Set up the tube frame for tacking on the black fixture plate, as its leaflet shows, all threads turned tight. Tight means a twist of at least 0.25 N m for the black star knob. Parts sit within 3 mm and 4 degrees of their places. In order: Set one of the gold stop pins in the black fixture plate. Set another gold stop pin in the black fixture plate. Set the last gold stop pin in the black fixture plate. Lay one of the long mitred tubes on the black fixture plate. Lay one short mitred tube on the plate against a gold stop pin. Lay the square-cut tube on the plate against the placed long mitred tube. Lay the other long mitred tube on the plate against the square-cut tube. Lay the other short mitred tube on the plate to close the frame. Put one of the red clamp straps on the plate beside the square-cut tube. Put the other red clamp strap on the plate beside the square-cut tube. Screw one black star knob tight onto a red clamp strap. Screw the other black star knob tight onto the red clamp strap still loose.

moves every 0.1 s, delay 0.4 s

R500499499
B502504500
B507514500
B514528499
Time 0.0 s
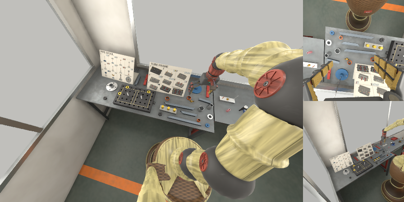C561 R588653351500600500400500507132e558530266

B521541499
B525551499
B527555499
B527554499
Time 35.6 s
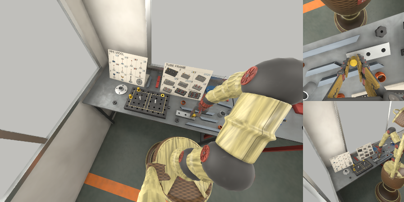C561 R592703328500600500413500549023e569544283

R457471536500485500500
R452481540500483501500
R450487542500483501500
R449493542500482502500
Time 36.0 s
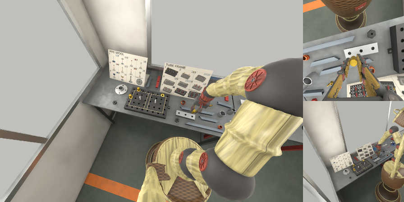C561 R586688333501600500410501543023e563537274

R449496542501481501500
R449499542501481501500
R449501541501482501500
R450504542501483502500
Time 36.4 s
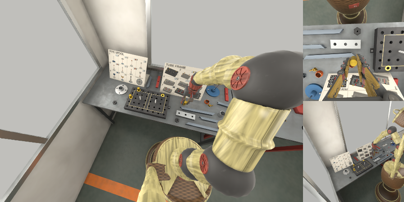C561 R568680349501600499402501521023e556536277

R452508541501483501500
R457514537501485501500
R463520530501488501500
R475523520501492501500
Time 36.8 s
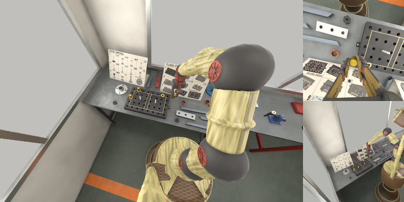C561 R547681366501600499400501496023e549540288

R485524511501495501500
R494519504501497501500
R499512501
R501505499
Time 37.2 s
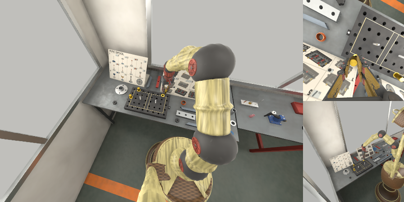C561 R531687380501600499403501477023e542548301

hold
hold
hold
hold
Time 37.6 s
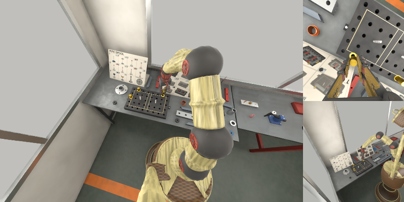C561 R528695382500600500404500474023e539553307

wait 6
R502498499
R503499499
R503501500
R502503500
R501504499
R501504498
